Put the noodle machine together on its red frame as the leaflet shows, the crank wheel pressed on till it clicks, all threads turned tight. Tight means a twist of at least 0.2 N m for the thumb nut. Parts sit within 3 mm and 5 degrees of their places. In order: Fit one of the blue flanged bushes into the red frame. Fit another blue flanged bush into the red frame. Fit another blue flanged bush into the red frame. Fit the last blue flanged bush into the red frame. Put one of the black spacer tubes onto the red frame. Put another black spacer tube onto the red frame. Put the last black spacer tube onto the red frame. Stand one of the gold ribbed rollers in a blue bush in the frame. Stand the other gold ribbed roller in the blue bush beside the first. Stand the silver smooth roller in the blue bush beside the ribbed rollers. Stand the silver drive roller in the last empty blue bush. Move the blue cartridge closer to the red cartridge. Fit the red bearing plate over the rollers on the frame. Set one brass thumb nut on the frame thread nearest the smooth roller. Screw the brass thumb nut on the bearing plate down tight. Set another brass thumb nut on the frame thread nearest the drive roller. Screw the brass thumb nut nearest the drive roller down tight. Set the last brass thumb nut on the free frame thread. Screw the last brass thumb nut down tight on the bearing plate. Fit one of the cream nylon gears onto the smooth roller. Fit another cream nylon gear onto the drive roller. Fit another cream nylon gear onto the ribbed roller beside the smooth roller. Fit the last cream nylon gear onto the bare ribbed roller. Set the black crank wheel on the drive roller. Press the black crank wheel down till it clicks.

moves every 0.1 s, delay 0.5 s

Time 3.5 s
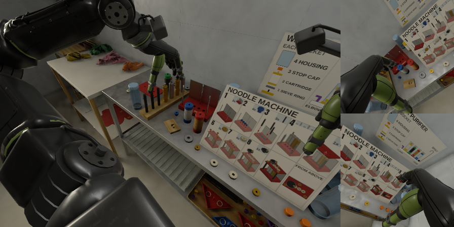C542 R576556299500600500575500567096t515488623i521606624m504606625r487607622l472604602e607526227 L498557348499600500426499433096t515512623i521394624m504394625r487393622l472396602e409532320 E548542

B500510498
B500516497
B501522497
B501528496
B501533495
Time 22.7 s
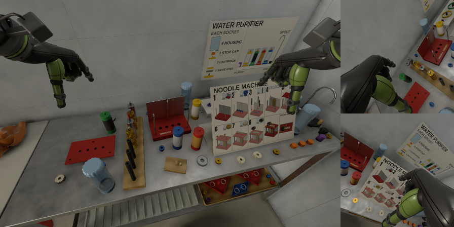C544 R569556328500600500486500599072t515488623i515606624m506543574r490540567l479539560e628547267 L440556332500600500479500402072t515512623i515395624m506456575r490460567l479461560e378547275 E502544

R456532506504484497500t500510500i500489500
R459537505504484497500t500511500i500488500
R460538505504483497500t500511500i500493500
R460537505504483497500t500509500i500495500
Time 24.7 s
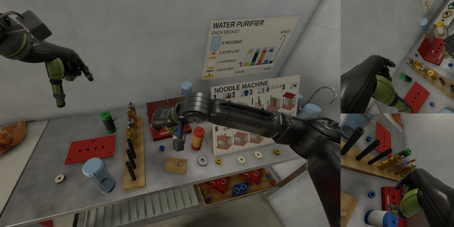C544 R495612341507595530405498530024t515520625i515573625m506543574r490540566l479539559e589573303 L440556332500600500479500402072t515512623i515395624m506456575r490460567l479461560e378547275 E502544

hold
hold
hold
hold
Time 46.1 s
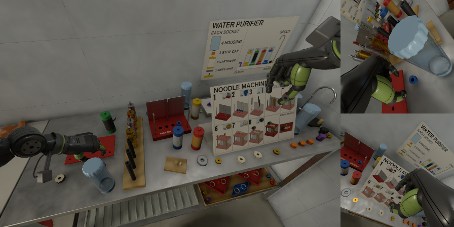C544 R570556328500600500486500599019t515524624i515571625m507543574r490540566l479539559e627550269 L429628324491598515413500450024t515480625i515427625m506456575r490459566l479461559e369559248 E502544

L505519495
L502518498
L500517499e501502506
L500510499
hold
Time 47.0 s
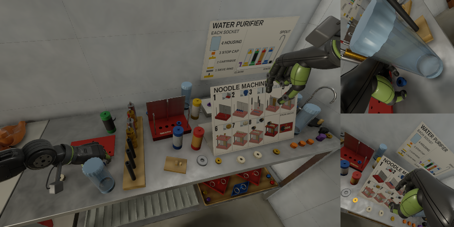C544 R570556328500600500486500599019t515524624i515571625m507543574r490540566l479539559e627550270 L432640321491599515413500450024t515480625i515427625m506456575r490459566l479461559e369562251 E502544

Lt500491500i500509500
L501498500t500493498i500506498m500500499
Lt501486496i502512496m500500497r500500498l500499498
Lt502479492i503519493r500500497l501500497
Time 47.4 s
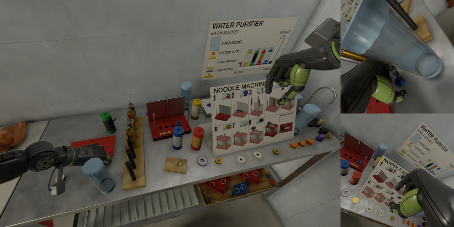C544 R570557328500600500486500599019t515524624i515571625m507543574r490540566l479539559e627550269 L432641321491598515413500450024t515480625i515427625m506456575r490459566l479461559e369562252 E502544

Lt502479493i503519494m500500497l501499497
Li502520493m500500497r500500497l501499498
Lm500500497r500500497l500500498
Li503520493m500500497l500500498
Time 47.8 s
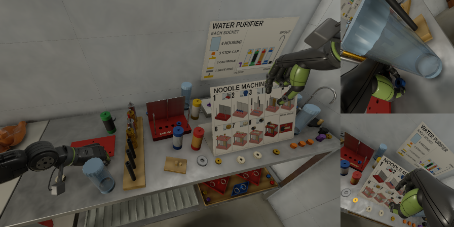C544 R570557328500600500486500599019t515524624i515571625m507543574r490540566l479539559e627550269 L432641321491598515413500450011t515471625i515435626m506456574r490459566l479461559e370562252 E502544

Lm500500497r500500497l500500498
hold
Lm500500497r500499497l500499498
L500496499
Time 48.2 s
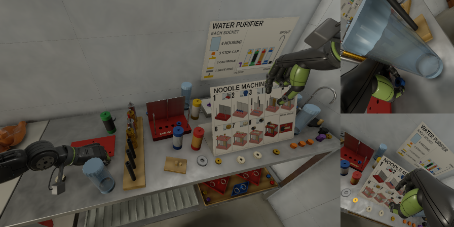C544 R570557328500600500486500599019t515524624i515571625m507543574r490540566l479539559e627550269 L432641321491598515413500450008t515469624i515435625m506456571r490459562l479460556e370562252 E502544

L500482498m500500497l500499498
L500467498500499499500m500499498r499499499l500499499
L501460499500497499500
L502459500500493500500
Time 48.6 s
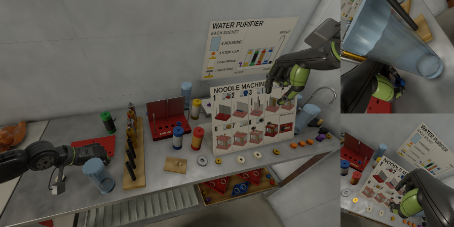C544 R570557328500600500486500599019t515524624i515571625m507543574r490540566l479539559e627550269 L432641321491598515413500450008t515469624i515436625m506456567r491460559l479460553e370562252 E502544

L503461501500488500500r500499499
L506464504500484500500
L509466507500482500500
L513469510500481500500
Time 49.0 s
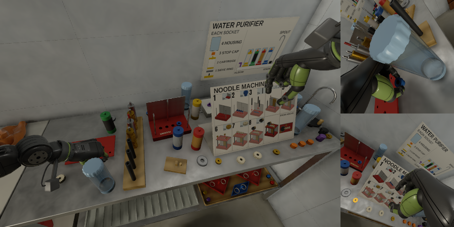C544 R570557328500600500486500599019t515524624i515571625m507543574r490540566l479539559e627550269 L432632321492598515414500449008t515469624i515435625m506455563r490458557l478459551e369560249 E502544

L517472513500481500500
L520475515500481500500
L523479517500481500500
L525482519500481499500
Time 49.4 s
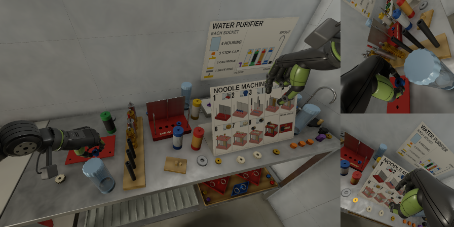C544 R570556328500600500486500599019t515524624i515571625m507543574r490540566l479539559e627550270 L434616322489598513425500434009t515469624i515436625m506455563r490457556l478458551e368557247 E502544

L525485520500481500500
L524486520500481500500e528503549
L525486519500481500500
L525485519500481500500
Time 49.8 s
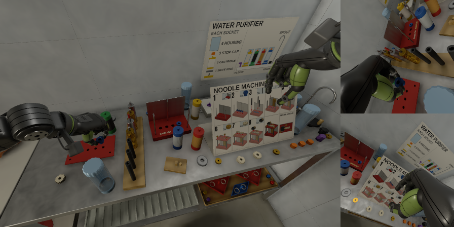C544 R570557328500600500486500599019t515524624i515571625m507543574r490540566l479539559e627550270 L441605328485598510446500416009t515469624i515436625m506455563r490457556l478458551e371560258 E502544

L525486519500481500500
L524486520500481500500
L524486520500481500500
L524486519500482500500e541485530
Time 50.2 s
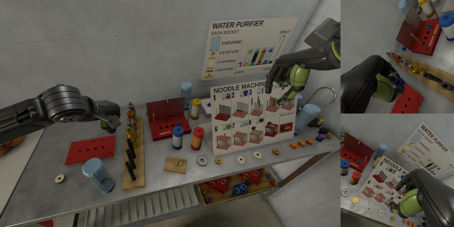C544 R570557328500600500486500599019t515524624i515571625m507543574r490540566l479539559e627550269 L451599337484599505472500404009t515469624i515435625m506455563r490457556l478458551e381563279 E502544

L525485519500482500500e540475526
Re500499500 L524485519500481500500e539470521
L524485519500481500500e539467517
L523487519500482500500e542469514
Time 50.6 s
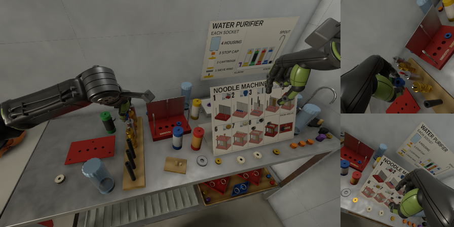C544 R570557328500600500486500599019t515524624i515571625m507543574r490540566l479539559e627550269 L462593346483599500500500400009t515469624i515436625m506455563r490457556l478458551e396563297 E502544

L524487520500482500500e545470511
L524489520501482500500e547473508
L524496520501482500500e548480505
L522505520500481499500e549492504
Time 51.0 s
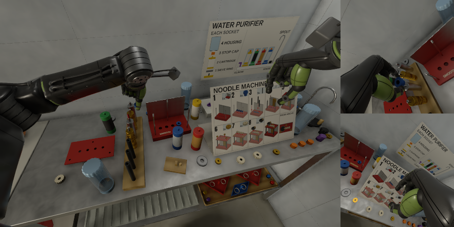C544 R569556327500600500486500599019t515524624i515571625m507543574r490540566l479539559e627550269 L472587355483598495528500404009t515469624i515436625m506455563r490457556l478458551e413553308 E502544

L517516516500481499500e543506503
L511526510501482500500
L504531505501485500500
L500528502501489500500
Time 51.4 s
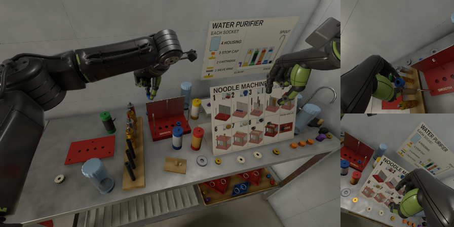C544 R569556327500600500486500599019t515524624i515571625m507543574r490540566l479539559e627550269 L483582364485598491553500415009t515469624i515436625m506455563r490457556l478458551e432540313 E502544

L499516499500494500500
L499505498
hold
hold
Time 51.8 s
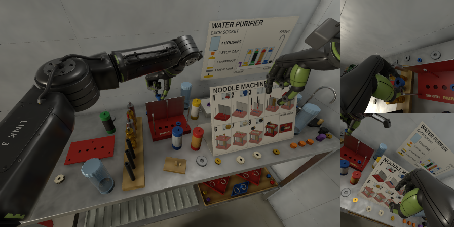C544 R569557327500600500486500599019t515524624i515571625m507543574r490540566l479539559e626550269 L490591370488598487574500433009t515469624i515436625m506455563r490457556l478458551e450541314 E502544

hold
hold
L498499499
L497499499
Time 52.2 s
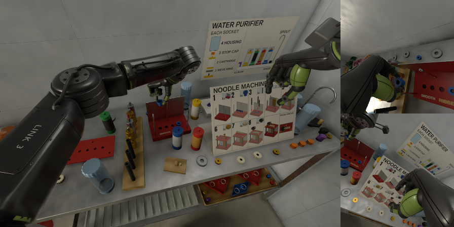C544 R569556327500600500486500599019t515524624i515571625m507543574r490540566l479539559e626550269 L490597370489598486579500439009t515469624i515436625m506455563r490457556l478458551e454546315 E502544

hold
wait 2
L498511499
L497525499
L497532499
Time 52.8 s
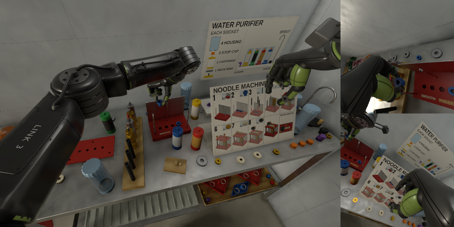C544 R569557327500600500486500599019t515524624i515571625m507543574r490540566l479539559e626550269 L490597370489598486579500439009t515469624i515436625m506455563r490457556l478458551e453547315 E502544

L497532498
L497531498e501516500
L498531499e503515499
L499531499e506515499
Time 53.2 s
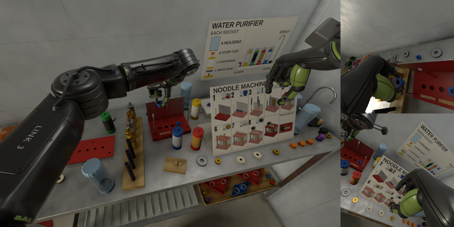C544 R569557327500600500486500599019t515524624i515571625m507543574r490540566l479539559e626550269 L489601370489598486579500439009t515469624i515436625m506455563r490457556l478458551e453548315 E502544

L499532499
L499529499
L499527498
L499516499
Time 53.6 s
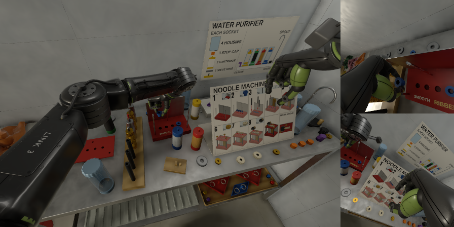C544 R569557327500600500486500599019t515524624i515571625m507543574r490540566l479539559e626550269 L489615370489598486579500439009t515469624i515436625m506455563r490457556l478458551e453555315 E502544

hold
hold
hold
hold
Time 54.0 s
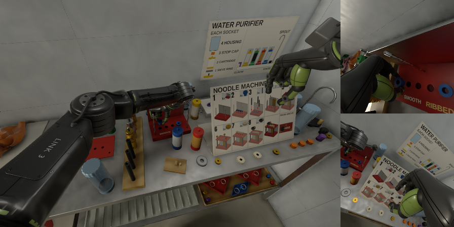C544 R569556327500600500486500599019t515524624i515571625m507543574r490540566l479539559e626550269 L489628370489598486579500439009t515469624i515436625m506455563r490457556l478458551e455562315 E502544

L499501498
L499504498
L499505498
L499504499
L499504499
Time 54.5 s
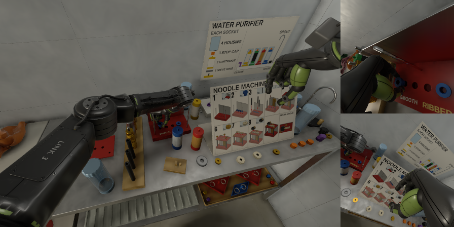C544 R569556327500600500486500599019t515524624i515571625m507543574r490540566l479539559e626550269 L489631370489598486579500438009t515469624i515436625m506455563r490457556l478458551e455565314 E502544

L499504499
hold
hold
L500504498e502508498
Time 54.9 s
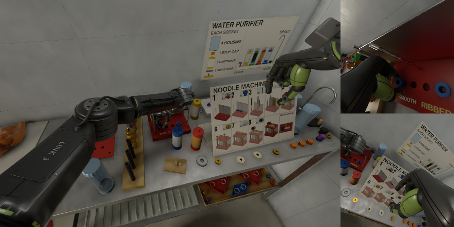C544 R569557327500600500486500599019t515524624i515571625m507543574r490540566l479539559e626550269 L489633370489598486579500438009t515469624i515436625m506455563r490457556l478458551e455566314 E502544

L500507498e504512498
L500506498t504481494
hold
hold
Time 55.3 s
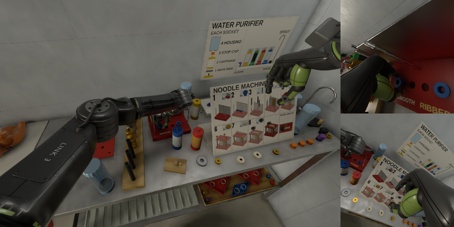C544 R569556327500600500486500599019t515524624i515571625m507543574r490540566l479539559e626550269 L489635370489598486579500438009t514469624i515435625m506455563r490457556l478458551e456567314 E502544

Lt503486495i502515495
Li502514496
Lt503487496i502513496
hold
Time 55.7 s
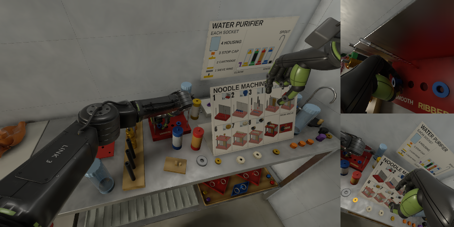C544 R569556327500600500486500599019t515524624i515571625m507543574r490540566l479539559e626550269 L489636370489598486579500439002t515465623i516440624m506455563r490457556l478458551e456570313 E502544

Lt502488496
hold
hold
L498485498
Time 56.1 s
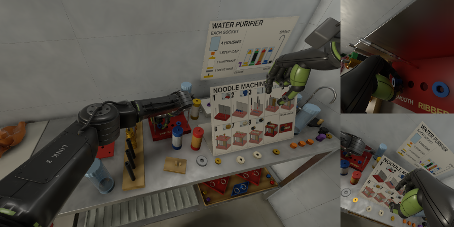C544 R569557328500600500486500599019t515524624i515571625m507543574r490540566l479539559e626550269 L489636370489598487579500438002t516465623i516439624m506455563r490457556l478458551e456569314 E502544

L498467498
L498451499
L499445498t501491498i502510497e496470504
L500444498500504502500t500496499i501505498m500500499e496468502
L499447496499509504500t500498499i500504499e496470501
L498451491498513505500t500497499m500500501e491471500
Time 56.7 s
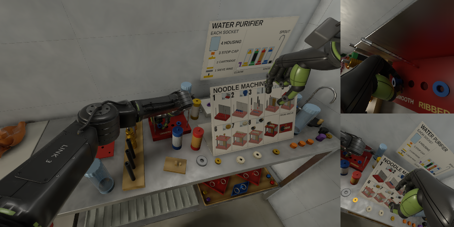C544 R569557327500600500486500599019t515524624i515571625m507543574r490540566l479539559e626550269 L489634370489598486579500438003t516465623i516439624m506455563r490457556l478458551e455569314 E502544

L498454484498516506500t500496499m500500501e488463498
L496463472498518508500e484456495
L493475461498518508500t501495499i501506499e481456492
L492493455498517507500e482464491
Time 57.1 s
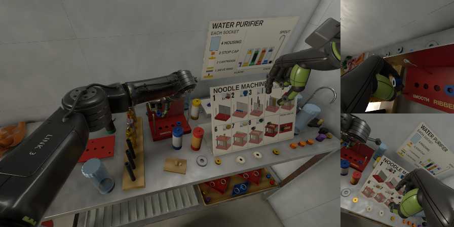C544 R569557327500600500486500599019t515524624i515571625m507543574r490540566l479539559e626550269 L489613370488598487577501437004t516466624i516439624m506455563r490457556l478458551e452557315 E502544

L492509455498517507500t500493498i501508498e487477493
L493525464498517508500t500491498i501509497e493495498
L496538474497517508500t501489497i502511496e498511503
L498546483497518507500t501491498i502509497e503520506
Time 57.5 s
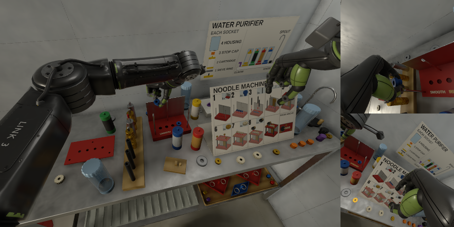C544 R569556327500600500486500599019t515524624i515571625m507543574r490540566l479539559e626550269 L488593363476596489561506421004t516466624i516439624m506455563r490457556l478458551e446540314 E502544

L499548489498518507500t500496499i500504499
L499549494498517507500i500504499
L500550497498518507500
L500548498498518507500t501495498i501506498e505536504
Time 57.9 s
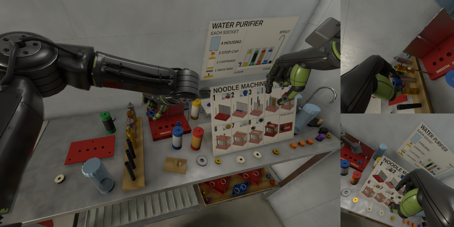C544 R569556328500600500486500599019t515524624i515571625m507543574r490540566l479539559e626550269 L485596346463593495537510408004t516466624i516439625m506455563r490457556l478458551e440530312 E502544

L500546498499516507500t501493498i501508498e497545504
L499540499499511504500t501491497i502509497e494544501
L499531500500506502500t500493498i501507498e496534499
L499519499t500495499i500505498m500500499e498523498
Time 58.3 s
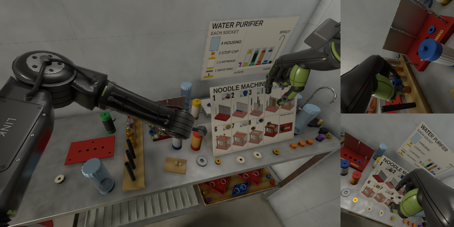C544 R569557328500600500486500599019t515524624i515571625m507543574r490540566l479539559e626550269 L484617341452588502511508401004t516466624i515439625m506455563r490457556l478458551e442540314 E502544

Lt500496499i500504499e499508499
Lm500500501
Lt501495499i501505499m500500501
hold
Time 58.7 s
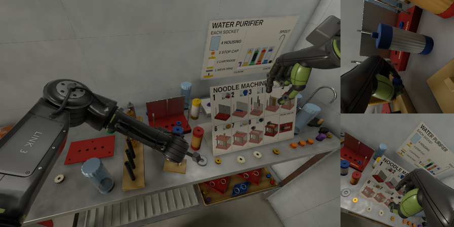C544 R569556328500600500486500599019t515524624i515571625m507543574r490540566l479539559e626550269 L484636341445583512487506401004t516466624i516439625m506455563r490457556l478458551e442556315 E502544

hold
L499503499
L499507499
L499507499
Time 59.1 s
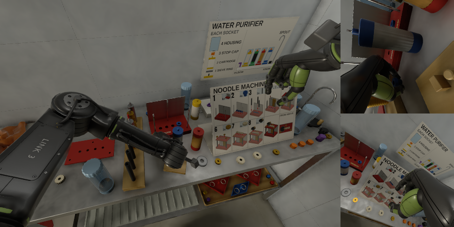C544 R569557327500600500486500599019t515524624i515571625m507543574r490540566l479539559e627550269 L484641341445582513485505401004t516466624i515439625m507455563r490457556l478458551e441562315 E502544

L499505499t500494499i501507498r500500501e498508499
L499504499e496512498
L497504499t503492498i501509497e495511498
Lt505491497i501511496r500499499
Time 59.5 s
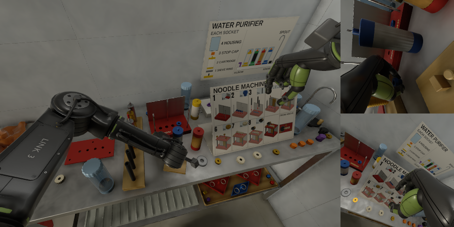C544 R569557328500600500486500599019t515524624i515571625m507543574r490540566l479539559e626550269 L484642341445582513485506401004t516466624i516439625m507455563r490457556l478458551e441563315 E502544

Lt506489497i502512496
Lt506487496i502513496
Lt506485495i502515495
Lm500500499
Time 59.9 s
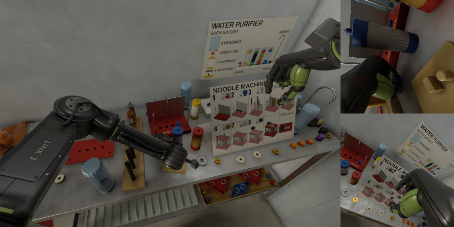C544 R569557328500600500486500599019t515524624i515571625m507543574r490540566l479539559e626550269 L484643341445582513485506401003t513466624i516439625m507455563r490458557l478458551e441566315 E502544

L497501499t507485495
L497500499
hold
L498500499
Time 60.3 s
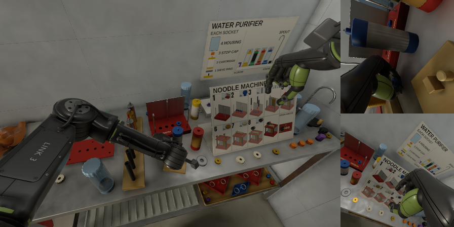C544 R569557328500600500486500599019t515524624i515571625m507543574r490540566l479539559e626550270 L484644341445582513485506401003t513465623i516440624m507455563r490457556l478458551e440567315 E502544

hold
hold
Lt502493498i501507498
Lt499500500i500501500
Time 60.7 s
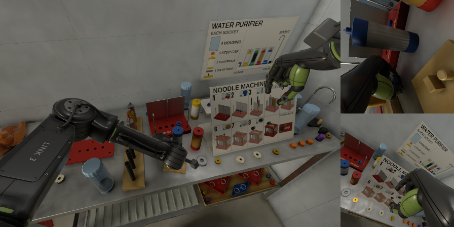C544 R569557328500600500486500599019t515524624i515571625m507543574r490540566l479539559e626550270 L484643341445582513485505401002t514465623i516440625m507455562r490457556l478458551e440567315 E502544

Lt500502500i500498500
Lt500504500i500496500
Lt501512500i500490500m500500502r500501502l500501501
Lt502516501i500487500m500501507r500500504l500501503
